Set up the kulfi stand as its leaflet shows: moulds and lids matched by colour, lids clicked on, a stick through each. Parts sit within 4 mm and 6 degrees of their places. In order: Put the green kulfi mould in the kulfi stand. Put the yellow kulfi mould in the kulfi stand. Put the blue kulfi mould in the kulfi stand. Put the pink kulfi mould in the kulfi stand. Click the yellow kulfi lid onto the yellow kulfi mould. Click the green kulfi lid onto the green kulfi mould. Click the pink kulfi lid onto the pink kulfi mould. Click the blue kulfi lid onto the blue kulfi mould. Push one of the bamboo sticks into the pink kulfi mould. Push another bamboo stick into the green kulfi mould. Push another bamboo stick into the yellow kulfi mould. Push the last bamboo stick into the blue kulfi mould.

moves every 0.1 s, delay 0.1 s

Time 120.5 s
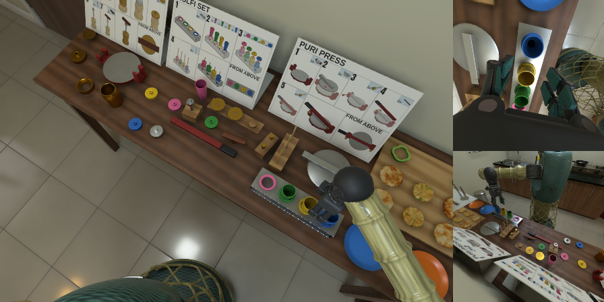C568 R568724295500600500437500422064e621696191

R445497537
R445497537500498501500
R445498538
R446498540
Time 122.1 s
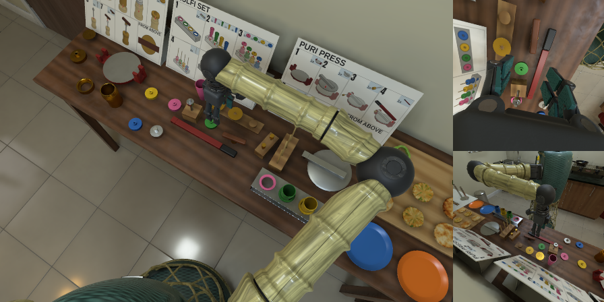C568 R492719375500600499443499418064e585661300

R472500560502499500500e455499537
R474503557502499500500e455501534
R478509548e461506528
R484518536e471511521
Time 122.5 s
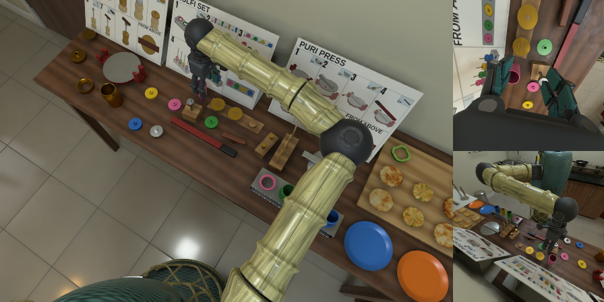C568 R480718400500600499444499417064e565660317

R491521523502499500500
R496517511
R499510504
R500504501
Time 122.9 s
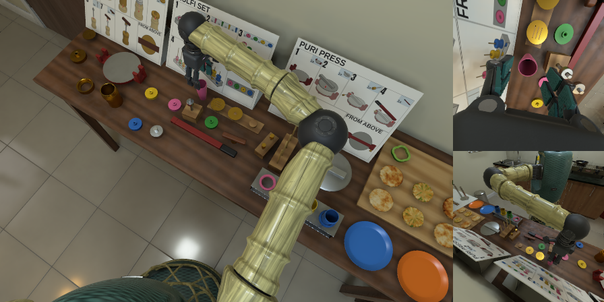C568 R475726411500600499445499416064e556664323

hold
hold
R501500499
hold
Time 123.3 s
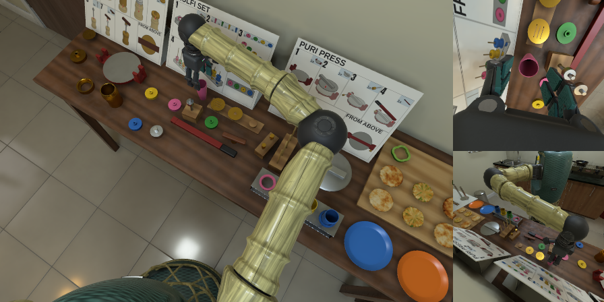C568 R475727412500600500445500416064e556664323

hold
hold
R500507500
R500516499
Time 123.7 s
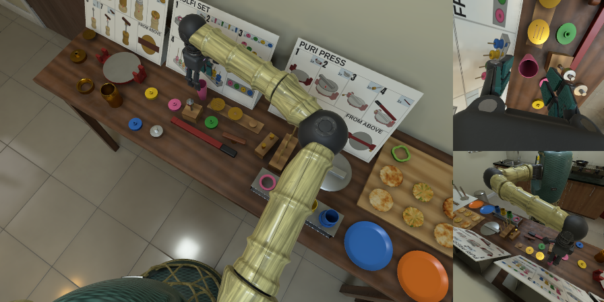C568 R475727411500600500445500416064e556664323

R500523499e500511502
R500524499e501514502
R500520499
R500511500500500500500
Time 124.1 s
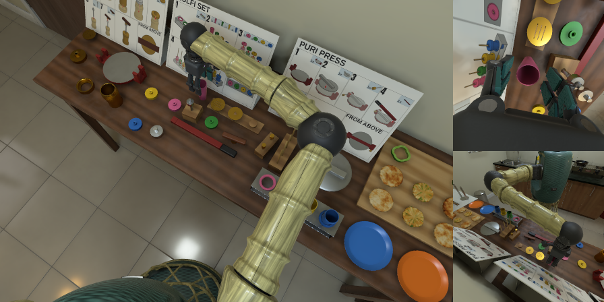C568 R475736411500600500445500416064e556668324

R499505500
hold
hold
R500500499500500500472
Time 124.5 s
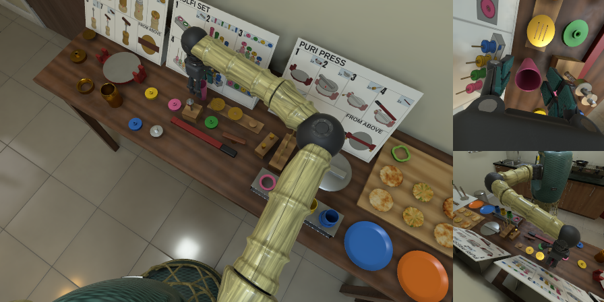C568 R475739411500600500445500416064e556670324

hold
hold
hold
hold
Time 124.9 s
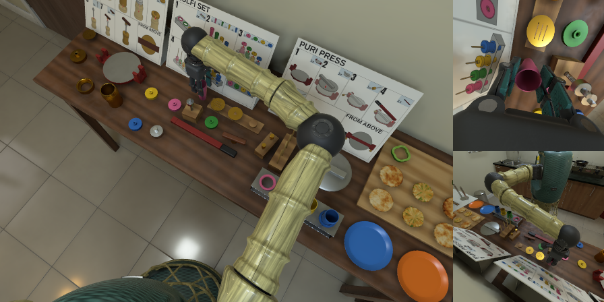C568 R475739411500600500445500416041e556670324

hold
R500490500500500500495
R500478499
R503463494e506485494
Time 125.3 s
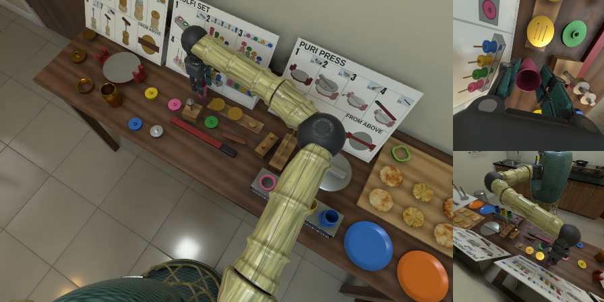C568 R475736411500600500445500416040e556669324

R509455485e514484489
R519460471e528483479
R527472457e539487471
R532486448e545493465
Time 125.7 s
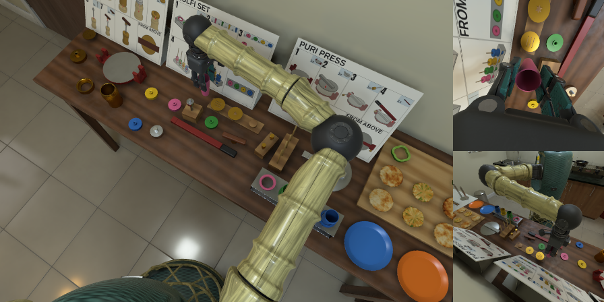C568 R479721404500600501445501416040e563662318

R534496446e546499462
R534501445e545503460
R535501444e544505457
R536501443e543507454
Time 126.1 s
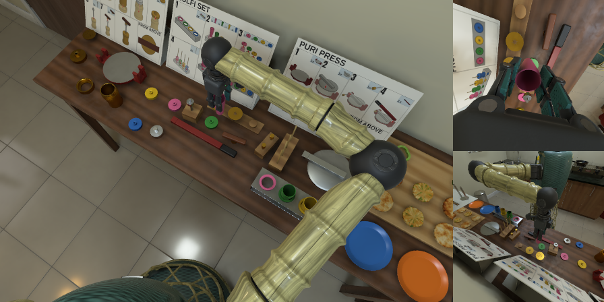C568 R495718379500600501445501416040e583660302

R536500443e540508452
R535500444e537510451
R534501444e535513449
R534501445e532513447
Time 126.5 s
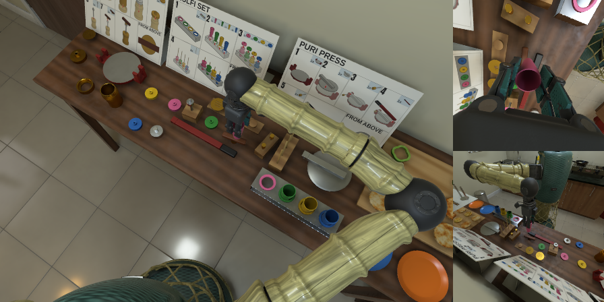C568 R510718354500600501445501416040e601664281

R534501445e530515444
R534500446
R532500449
R526501457
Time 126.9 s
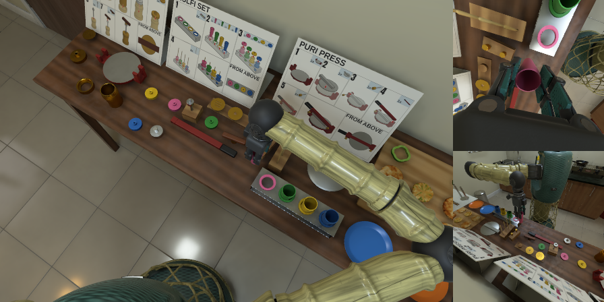C568 R525718331499600501445501416040e614670256

R520501466
R514500477499500499500
R508500486
R503500494
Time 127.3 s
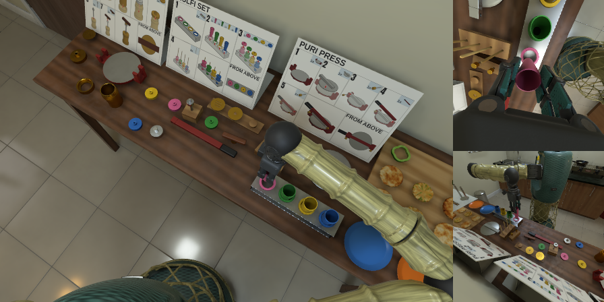C568 R532719318500600501445500416040e620676238

hold
hold
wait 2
R501508499
R502518499
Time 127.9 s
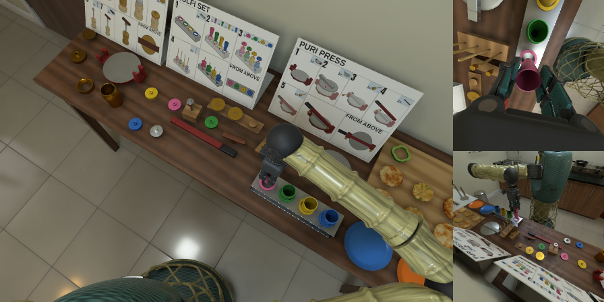C568 R533719317500600500445500416040e620677237

R502527500
R501532500
R500531500
R499526499
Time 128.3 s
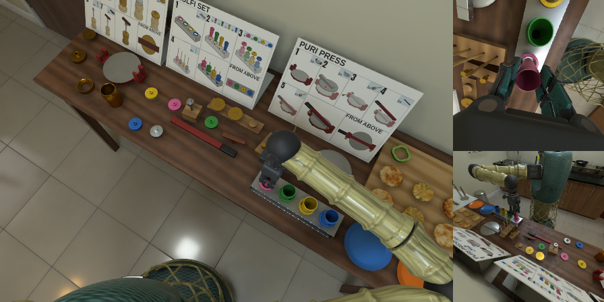C568 R534729317500600500446500416040e620679235

R500517499
R500509499
R499504500
R499501500
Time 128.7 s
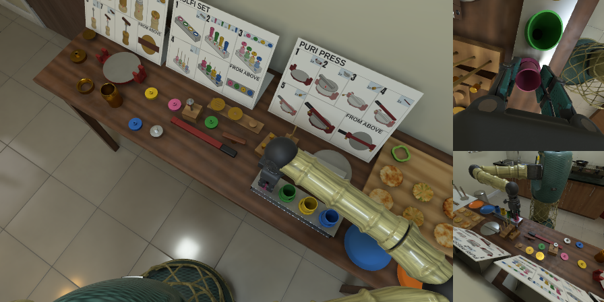C568 R534738317500600500445500416040e621681234

hold
hold
R500499500500500500514
hold
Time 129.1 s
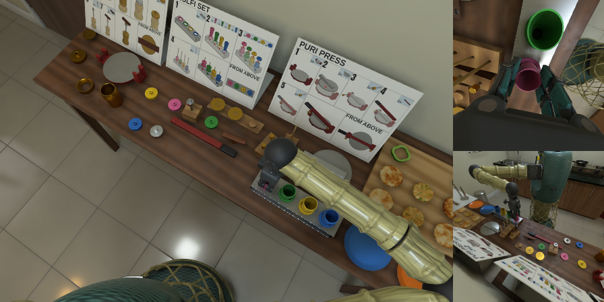C568 R534738317500600500445500416040e621681234

hold
hold
R499495500500500500510
R499486500
